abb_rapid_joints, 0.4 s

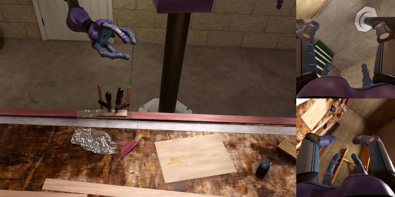R joints -3 87 99 -23 42 98, 656 -414 345, 70 70 -13, 25 -7 97, 76, tips 0 -52 179, 43 0 179, 0 43 179, -43 0 179. L joints 24 136 128 -71 103 -96, 329 363 399, 0 0 -100, 0 -100 0, 195, tips 0 110 179, 110 0 179, 0 -110 179, -110 0 179. Camera 1569 -492 942, -71 14 -69, 16 99 4
T_ROB_R: MoveAbsJ [-2.8,87.2,99.0,-23.2,42.3,97.9], vmax, fine, tool0;
T_ROB_R: g_MoveTo 75.6;
T_ROB_R: Set_thumb [0.0,-52.4,178.7];
T_ROB_R: Set_index [42.8,0.0,178.9];
T_ROB_R: Set_middle [0.0,42.8,179.0];
T_ROB_R: Set_ring [-42.8,0.0,179.0];
T_ROB_L: MoveAbsJ [24.1,136.0,128.3,-71.5,102.6,-96.3], vmax, fine, tool0;
T_ROB_L: g_MoveTo 195.4;
T_ROB_L: Set_thumb [0.0,109.8,178.8];
T_ROB_L: Set_index [109.9,0.0,178.8];
T_ROB_L: Set_middle [0.0,-109.9,178.8];
T_ROB_L: Set_ring [-109.9,0.0,178.8];

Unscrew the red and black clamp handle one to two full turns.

T_ROB_R: MoveAbsJ [-3.0,72.2,104.0,-9.8,19.8,100.3], vmax, fine, tool0;
T_ROB_R: g_MoveTo 45.9;
T_ROB_R: Set_thumb [0.0,-32.7,178.8];
T_ROB_R: Set_index [29.8,0.0,179.1];
T_ROB_R: Set_middle [0.0,29.8,179.1];
T_ROB_R: Set_ring [-29.7,0.0,179.2];
T_ROB_L: MoveAbsJ [24.1,135.9,128.4,-71.6,102.6,-96.3], vmax, fine, tool0;
